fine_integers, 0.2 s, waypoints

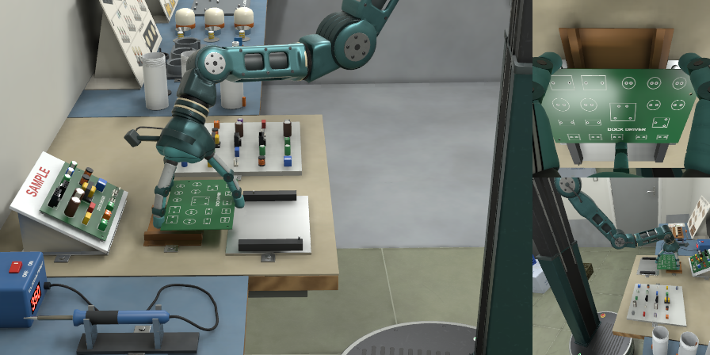R 494 304 36, 4 1 -100, -37 -93 -2, 148, tips 0 -81 153, 68 39 153, -80 46 148. Base. Camera 115 1656 749, 15 -89 -43, -99 -16 -2
49364,30370,3641,-30723,5837,-653,14780,0,-8080,15265,6840,3949,15321,-7994,4615,14790,0,0,0

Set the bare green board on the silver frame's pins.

43721,29535,3712,-30712,5829,-669,13649,0,-7557,15400,5961,3434,15587,-5974,3546,15498,2,0,3
